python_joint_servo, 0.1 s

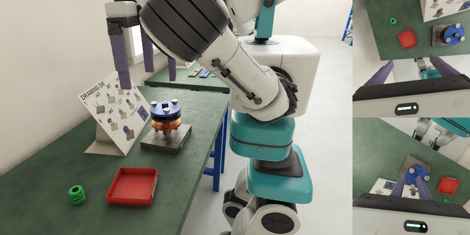R joints 146 23 -124 102 -40 79 44, 389 -101 1127, 0 0 -100, -24 97 0, 38. L joints 145 45 -106 96 131 -110 53, 366 238 1236, 0 0 -100, 0 -100 0, 128. Torso joints 368. Base. Camera 112 724 1394, 28 -84 -47, -96 -29 -5
right.servo_j([2.555, 0.397, -2.157, 1.776, -0.706, 1.378, 0.762])
right.gripper.move(0.038)
left.servo_j([2.538, 0.794, -1.854, 1.674, 2.290, -1.923, 0.918])
left.gripper.move(0.128)
torso.move(0.368)
base.move(0.000, 0.000, 0.000)

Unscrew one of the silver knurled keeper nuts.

right.servo_j([2.550, 0.389, -2.185, 1.807, -0.712, 1.326, 1.238])
left.servo_j([2.539, 0.792, -1.853, 1.672, 2.290, -1.924, 0.918])
